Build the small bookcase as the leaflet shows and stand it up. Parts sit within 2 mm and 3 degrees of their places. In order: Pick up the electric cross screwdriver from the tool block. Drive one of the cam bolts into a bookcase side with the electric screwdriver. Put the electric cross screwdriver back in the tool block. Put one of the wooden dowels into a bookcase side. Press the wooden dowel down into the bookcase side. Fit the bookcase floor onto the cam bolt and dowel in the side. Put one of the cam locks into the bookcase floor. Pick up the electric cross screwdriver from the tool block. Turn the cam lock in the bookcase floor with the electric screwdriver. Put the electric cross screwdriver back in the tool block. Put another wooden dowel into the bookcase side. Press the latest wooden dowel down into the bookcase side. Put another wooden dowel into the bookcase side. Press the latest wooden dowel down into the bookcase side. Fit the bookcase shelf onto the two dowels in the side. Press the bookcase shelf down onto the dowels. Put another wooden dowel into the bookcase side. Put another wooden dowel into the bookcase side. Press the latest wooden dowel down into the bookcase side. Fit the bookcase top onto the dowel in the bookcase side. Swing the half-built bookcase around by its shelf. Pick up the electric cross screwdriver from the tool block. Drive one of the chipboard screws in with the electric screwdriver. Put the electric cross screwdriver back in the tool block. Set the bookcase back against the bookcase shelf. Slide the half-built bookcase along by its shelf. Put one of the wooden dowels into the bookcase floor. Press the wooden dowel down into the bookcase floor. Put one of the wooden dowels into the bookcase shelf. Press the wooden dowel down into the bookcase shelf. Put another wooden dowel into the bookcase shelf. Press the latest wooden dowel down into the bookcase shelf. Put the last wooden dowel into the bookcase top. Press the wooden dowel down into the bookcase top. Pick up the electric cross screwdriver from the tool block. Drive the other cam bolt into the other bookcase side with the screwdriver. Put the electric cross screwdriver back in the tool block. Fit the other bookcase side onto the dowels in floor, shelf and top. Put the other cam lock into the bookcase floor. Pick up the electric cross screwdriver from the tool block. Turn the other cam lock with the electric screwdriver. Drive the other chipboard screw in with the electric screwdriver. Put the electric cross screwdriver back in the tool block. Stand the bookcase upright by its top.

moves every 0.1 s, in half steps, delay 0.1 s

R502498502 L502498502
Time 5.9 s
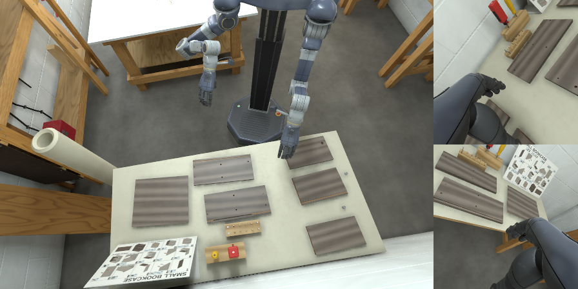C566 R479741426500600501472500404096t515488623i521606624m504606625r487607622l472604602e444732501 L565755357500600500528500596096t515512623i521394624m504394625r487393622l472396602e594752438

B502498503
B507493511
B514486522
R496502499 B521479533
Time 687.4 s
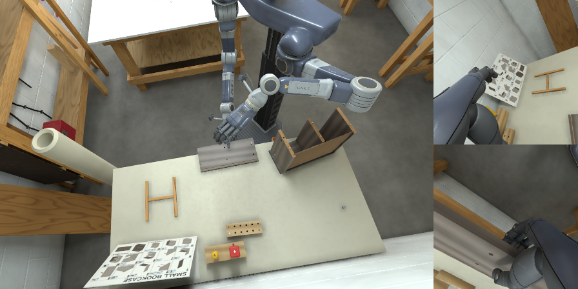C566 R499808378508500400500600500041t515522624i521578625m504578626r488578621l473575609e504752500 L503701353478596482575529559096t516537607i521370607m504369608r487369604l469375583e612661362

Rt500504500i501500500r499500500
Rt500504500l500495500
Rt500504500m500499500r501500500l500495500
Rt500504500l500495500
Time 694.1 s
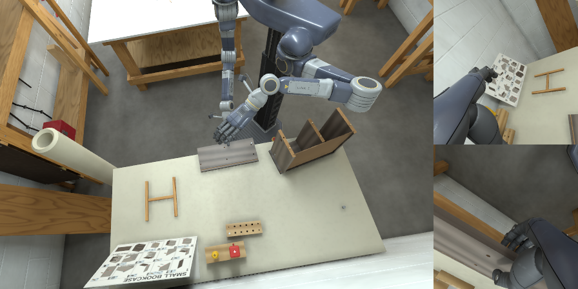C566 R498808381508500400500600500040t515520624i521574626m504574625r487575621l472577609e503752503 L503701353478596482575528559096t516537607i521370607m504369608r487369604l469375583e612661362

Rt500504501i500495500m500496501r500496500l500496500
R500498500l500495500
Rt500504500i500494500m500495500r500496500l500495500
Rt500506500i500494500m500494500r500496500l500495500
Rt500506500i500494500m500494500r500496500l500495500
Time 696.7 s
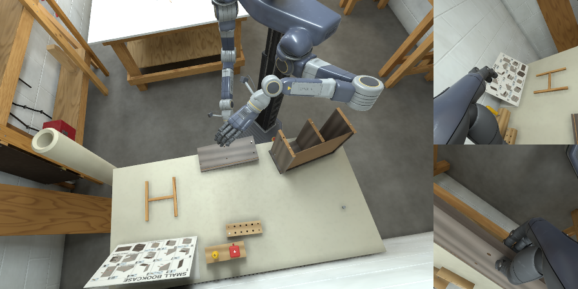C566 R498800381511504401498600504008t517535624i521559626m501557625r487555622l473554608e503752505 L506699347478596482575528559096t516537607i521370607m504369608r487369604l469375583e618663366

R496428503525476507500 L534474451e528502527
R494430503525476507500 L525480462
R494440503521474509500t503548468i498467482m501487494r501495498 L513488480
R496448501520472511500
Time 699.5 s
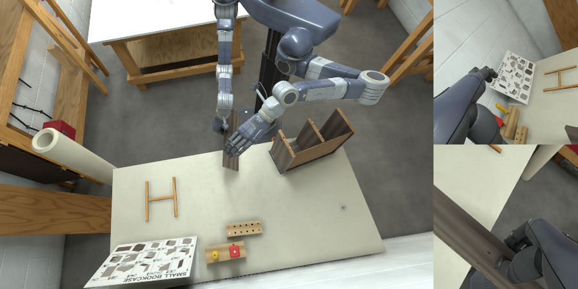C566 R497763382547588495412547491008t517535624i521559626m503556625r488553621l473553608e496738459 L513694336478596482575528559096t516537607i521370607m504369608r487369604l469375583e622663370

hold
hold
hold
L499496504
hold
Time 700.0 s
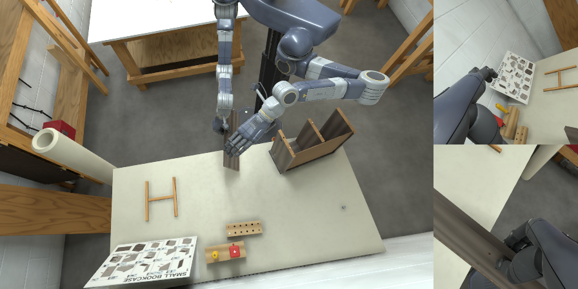C566 R497763382547588495412547491008t516535624i521559626m503557625r488554621l473553608e496738459 L513694336478596482575528560096t516537607i521370607m504369608r487369604l469375583e622663370

L501498504
hold
R501496504498496500500
R502494502497484506500
R502494502495474511500
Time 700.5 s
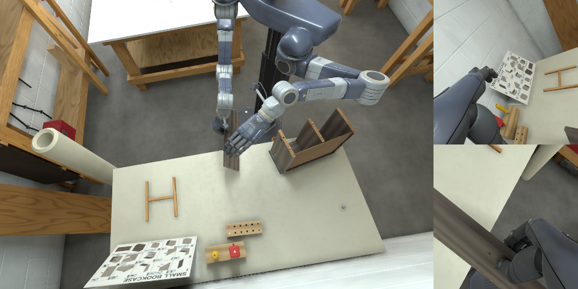C566 R497763383547588496412546489008t516535624i521559626m503557625r488554621l473553608e496738460 L513694336478596482575528559096t516537607i521370607m504369608r487369604l469375583e622663370

R502492502494468513500
R500492502494466513500
R502492502494466513500
R502494502494466515500
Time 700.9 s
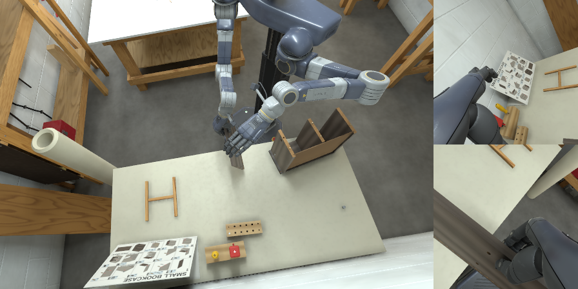C566 R497763382538593503413536466008t516535624i521559626m503557625r488554621l473553608e495739462 L513694336478596482575528559096t516537607i521370607m504369608r487369604l469375583e622663370

R502494502494466515500
R502492502494468513500
R502492502493466509500
R503494504495466507500
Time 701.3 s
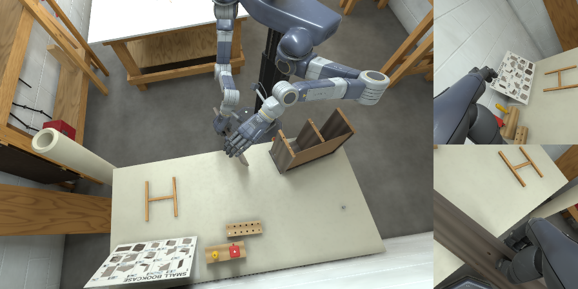C566 R498762382526596507422525443008t516535624i521559626m503557625r488555621l473553608e493741465 L513694336478596482575528559096t516537607i521370607m504369608r487369604l469375583e622663370

R501496504495466505500
R500496502494464503500
R502494502494464503500
R502494502494464503500
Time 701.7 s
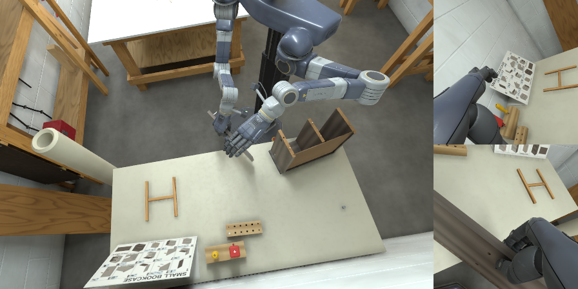C566 R498762382520597510439520423008t516535624i521559626m503557625r488555622l473553608e492742468 L513694336478596482575528559096t516537607i521370607m504369608r487369604l469375583e622663370

R503496504494464503500
R501496504494464503500
R500496502494464503500
R500496502494464503500
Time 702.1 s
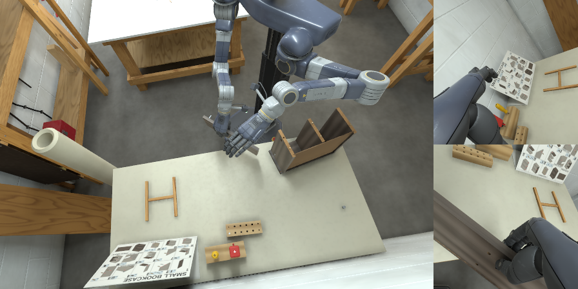C566 R498762382514598511462516409008t516535624i521559626m503557625r488555622l473553608e490743470 L513694336478596482575528559096t516537607i521370607m504369608r487369604l469375583e622663370

R503494504496464501500
R503494504498464498500
R500496502500464500500
R500496502500464500500
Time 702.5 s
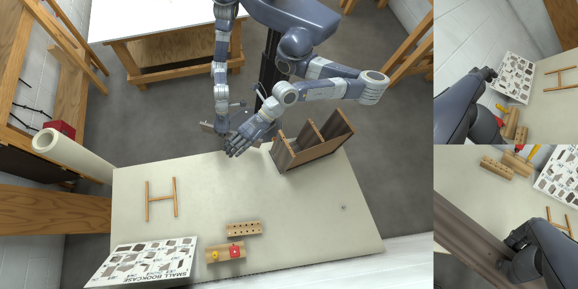C566 R498762382510599512489514402008t516535624i521559626m503557625r488555622l473554608e488743471 L513694336478596482575528559096t516537607i521370607m504369608r487369604l469375583e622663370

R502496502500462498500
R500494502500464498500t499548469r501492496l501499500
R500494502500470500500
R501496504500478500500
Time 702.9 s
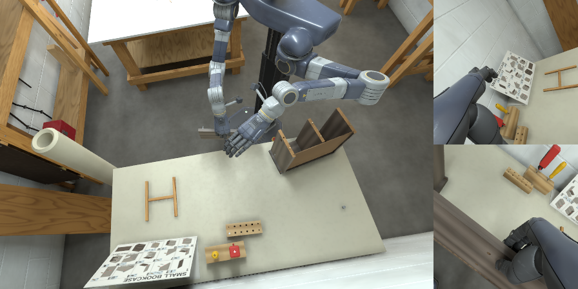C566 R498762382507599515516514402008t516535624i521559626m503557625r487555621l473553608e485742469 L513694336478596482575528560096t516537607i521370607m504369608r487369604l469375583e622663370

R501496504500488500500
hold
hold
hold
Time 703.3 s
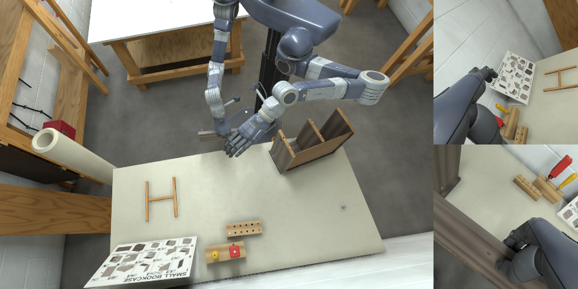C566 R498762382505599515524514404008t516535624i521559626m503557625r487555621l473553608e485741469 L513694336478596482575528559096t516537607i521370607m504369608r487369604l469375583e622663370

hold
Rl499499500
R501498504
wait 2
Rl501498500
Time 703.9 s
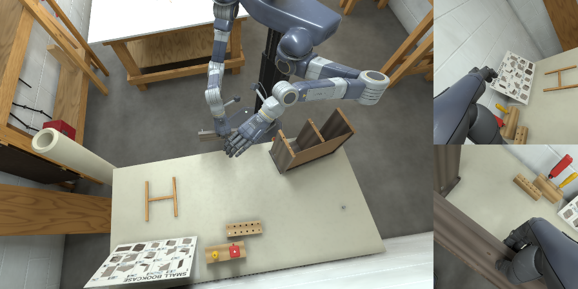C566 R498762382505599516523514404008t516535624i521559626m503557625r487554621l472553609e485742469 L513694336478596482575528559096t516537607i521370607m504369608r487369604l469375583e622663370

hold
Lt500499500i500501501m500501500
Rl500499500 Lt500495505i501506507m501504504r500509505l500501502
Lt500487511i502509510m501511509r500542511l501517515
Lt500480514i503518514m502518514r501581489l506560519
Lt502481511i502516510m502520513r502577465l509580491
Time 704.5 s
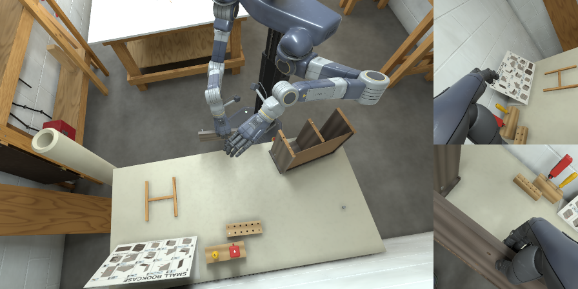C566 R498762382505599516523514404008t516535624i521559626m503557625r487554621l472553609e485742469 L513694336478596482575528559096t516529614i522376614m505376614r486396614l470385595e622663370

Li501515507r506545456l508564458
Lt501494503r503512473
Lt498498501i500504502
Lr500500494l501500494
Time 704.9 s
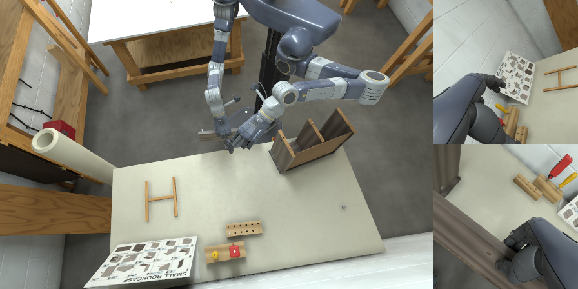C566 R498762382505599516523514404008t516535624i521559626m503557625r487554621l472553609e485742469 L513694336478596482575528560096t517513623i524394624m506393625r490460571l478461563e622663370

Lr500500496
R497494506 L497498506t499496501i500508501m500505500l500500499
R485494522 L485500520504500503500t500488501i500512501m500513500
R467496543 L467504537511500505500i500513500m500513500
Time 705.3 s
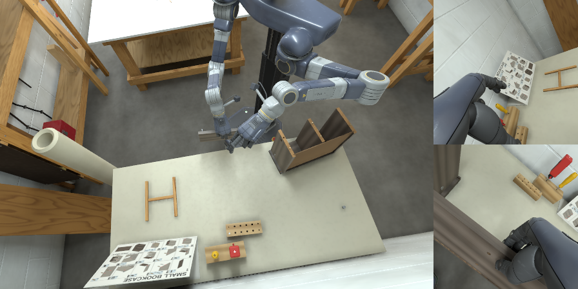C566 R497762383505599515523514404008t516535624i521559626m503557625r487554621l472553609e485742470 L512694337477596483575528560096t515510624i524399625m506396625r490460567l479461560e621663369

R454496561 L451506553517500506500t500487500i500512500m500513500e464484469
R447496570 L440506563519500508500t500488500i500512500m500512500
R454496563 L436506567519500508500t500487500i500511500m500512500
R466496547 L436508567521500507500t500494500i500505500m500505500e436522446
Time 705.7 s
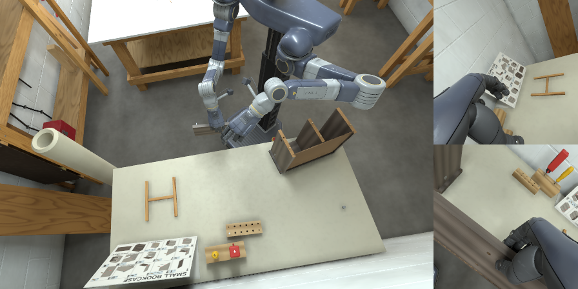C566 R487762396505599515523513404008t516535624i521559626m503557625r487554621l472553609e485746480 L501695349473596495574524563064t515493624i524416625m506414625r490460567l479461560e611661361

R483496524t499548469l502499499 L438510563521500509500t500495500i500503500m500505500e431530449
L440510563521500509500t500497500i500502500m500502500e430512459
R502496502 L440508563519498508500t501483498i499509499m500508499r500500497l500500498
Rl501497499 L440506563519498508500t500497500i500502500m500502500r500500499l501500500
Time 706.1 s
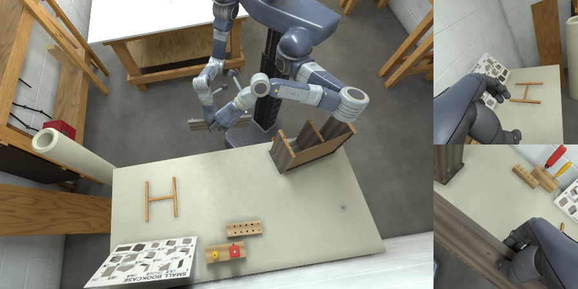C566 R484762400505599515523514404008t516535624i521559626m503557625r487554621l473553609e485747482 L487698363467594510572518567051t515486624i524421625m506420625r490460566l479461560e596664352

L451506555515500508500t500502500i500498500
L463504541511500507500m500497501r500500501l500500501
L483502522506500503500i500498500
L497500508m500499500
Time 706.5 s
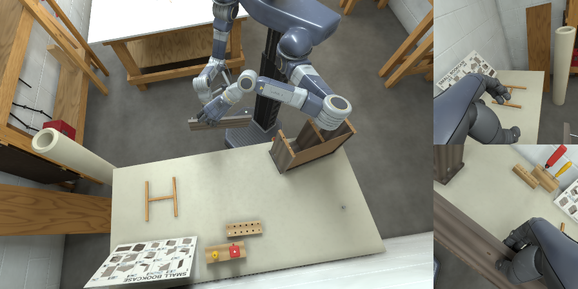C566 R484762400505599515523514404008t516535624i521559626m503557625r487554621l473552609e485747482 L476699373463591520571514569049t515485624i524421625m506421625r490460566l479461559e586666348

hold
hold
hold
Le494516497
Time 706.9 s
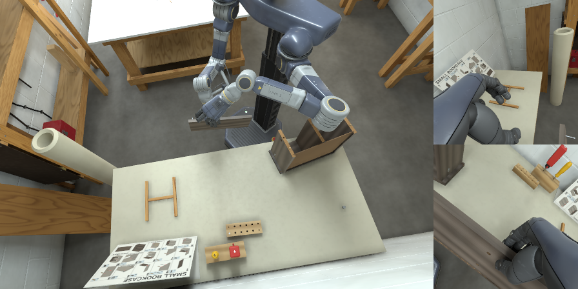C566 R484762400505599516523514404008t516535624i521559626m503557625r487554621l473552609e485747482 L477699373462590521571514569050t515485624i524421625m506420625r490460566l479461559e586666348

Le489536493
Le485544494
hold
hold
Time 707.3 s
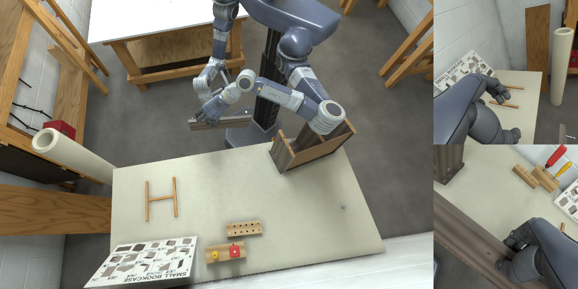C566 R484763400505599516523514404008t516535624i521559626m503557625r487554621l473552609e485748482 L476699373463590521571514569050t515485624i524421625m506420625r490460566l479461559e584673347

hold
hold
hold
B498500505
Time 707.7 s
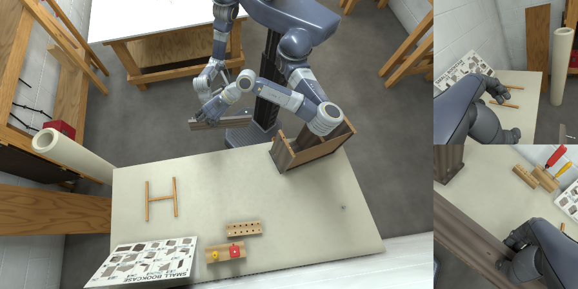C566 R484762400505599515523514404008t516535624i521559626m503557625r487554621l473552609e485748482 L476699373463590520571514569050t515485624i524421625m506420625r490460566l479461559e584673347

B495500512
B491500521
L505496505 B487501530
B483501539
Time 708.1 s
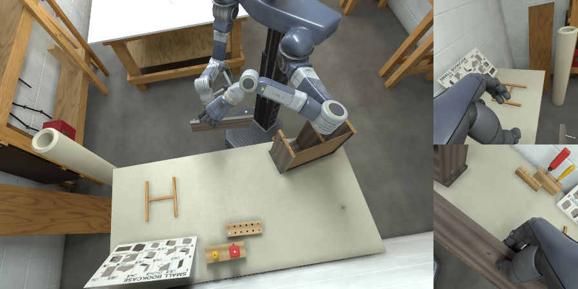C566 R489763399505599516528514405008t516535624i521559626m503557625r487554621l473552609e488748480 L483699371462591519568514572050t515485624i524421625m506420625r490460566l479461559e595673351

B479501546
B476500553
B474500559
B472500565
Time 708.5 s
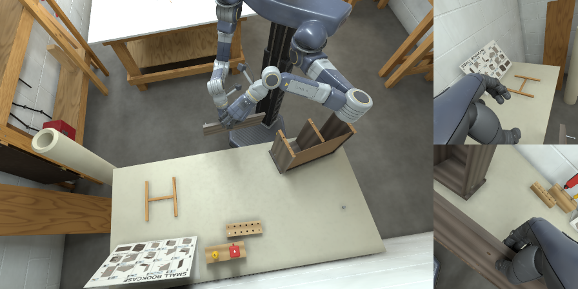C566 R509762396502599516542514410008t516535624i521559626m503557625r487554621l473552609e495748476 L507699368459590513557514581050t515485624i524421625m506420625r490460566l479461559e621673366

B470500570
B468499575
B466499578
B465500580
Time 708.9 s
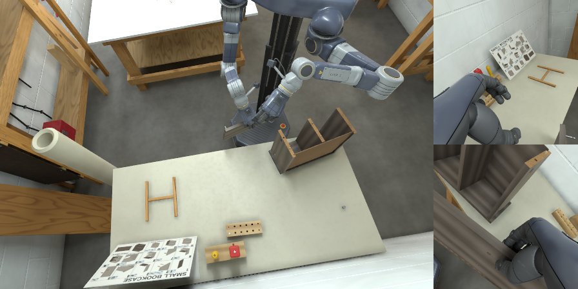C566 R537762398499599516560514421008t516535624i521559626m503557625r487554621l473552609e507748473 L541699370457590504537514592050t515485624i524421625m506420625r490460566l479461559e654673394

B465500581
B465499581
B465499580
B466500578
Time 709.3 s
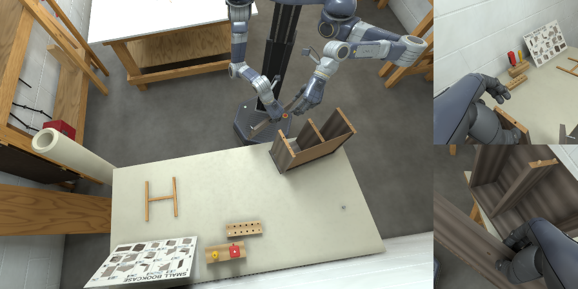C566 R568762407494599516578514439008t516535624i521559626m503557625r487554621l473552609e520748472 L578699381458590493514514598050t515485624i524421625m506420625r490460566l479461559e682673432

B467500576
B469500572
B471500568
B473500562
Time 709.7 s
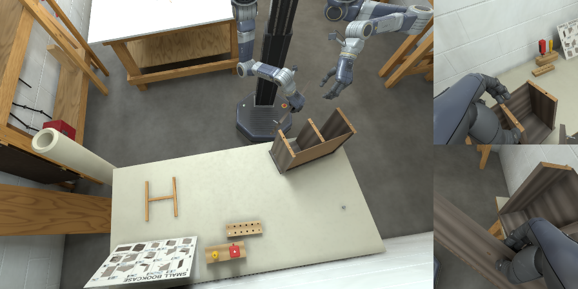C566 R593762422491599514590514458008t516535624i521559626m503557625r487554621l473552609e531748475 L609699399460590484491514599050t515485624i524421625m506420625r490460566l479461559e698673471

B475500556
B478500549
B482500542
B486500534
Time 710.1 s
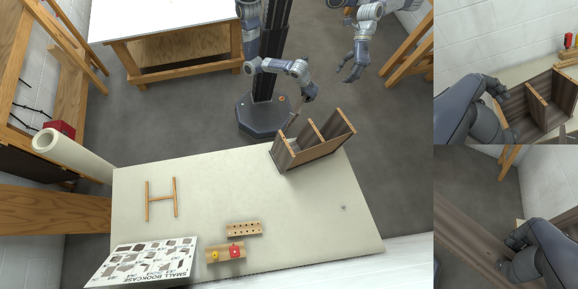C566 R608762437489599512595514473008t516535624i521559626m503557625r487554621l473552609e539748478 L628699417464590477475514596050t515485624i524421625m506420625r490460566l479461559e704673500

Rm502487494r501494497l501498499 B489501526
B493501517
B496500508
Rm501488495
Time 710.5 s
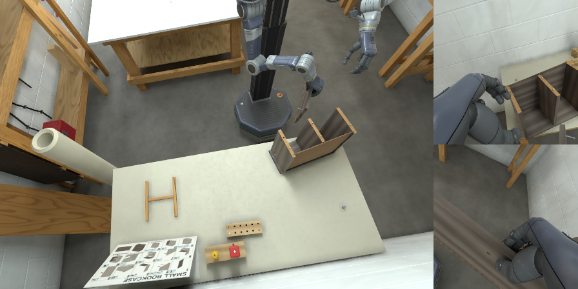C566 R615762443488599511597514480008t516535624i521559626m504557625r487554621l472552609e542747479 L636699425465590475468514594050t515485624i524421625m506420625r490460566l479461559e706673511

hold
hold
hold
hold
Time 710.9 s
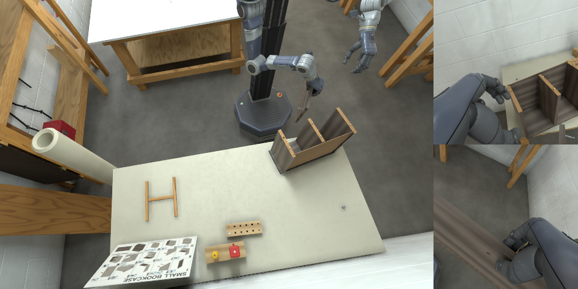C566 R614762443488599512597514480008t516535624i521559626m505557626r487555621l472552609e541748479 L635699425465590475468514594050t515485624i524421625m506420625r490460566l479461559e705673511

R480476515498508498500
R457454526497518494500
R440436534497524490500
R432426537495528491500
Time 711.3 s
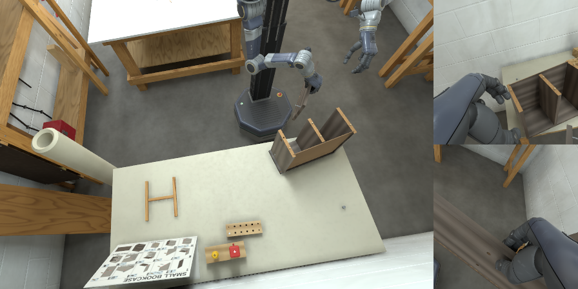C566 R609756447492599511595511471008t516535624i521559626m505557626r487555621l472552609e538750485 L636699425465590475468514594050t515485624i524421625m506420625r490460566l479461559e706673511

R432420519495532491500
R436416492495534491500
R443416465495532493500
R450420446495530493500t500547470m500489494l502497498
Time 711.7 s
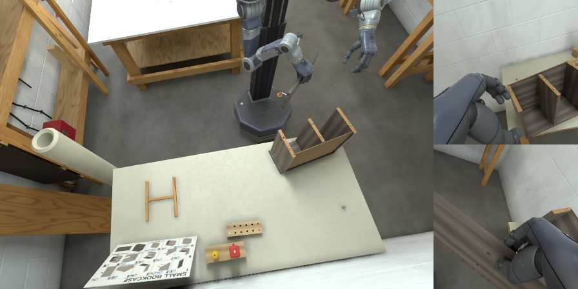C566 R595739448502600506586502449008t516535624i521559626m505557626r487555621l472552609e537749484 L635699425465590475468514594050t515485624i524421625m506420625r490460566l479461559e705673511

R458428431495530491500
R467436422495532491500
R474442415495532491500
R480448412493530491500
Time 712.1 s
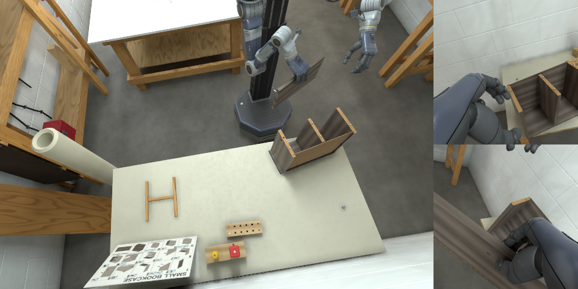C566 R588725432509600501571494430008t516535624i521559626m505557626r487554621l473552608e541744470 L636699425465590475468514594050t515485624i524421625m506420625r490460566l479461559e705673511

R482450410493530491500
R482452412493530491500
R486460427495524493500
R489468447495518495500
